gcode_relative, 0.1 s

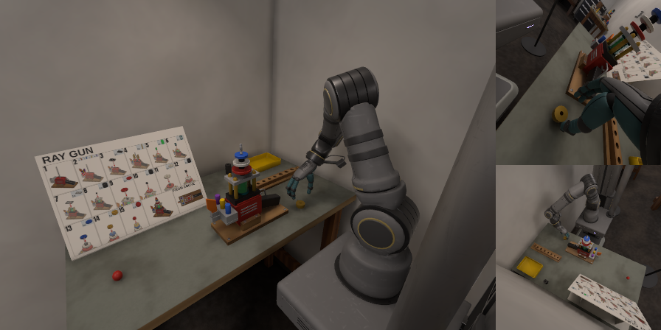R 362 -101 57, 0 0 -100, 27 96 0, 52, tips 13 7 105, 20 71 106, 6 71 106. Base. Camera -79 437 507, 73 -52 -45, -59 -80 -3

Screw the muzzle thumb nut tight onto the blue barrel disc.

G91 G1 X-0.8 Y-0.3 Z-0.6 A0.0 B0.0 C0.0 S51.7
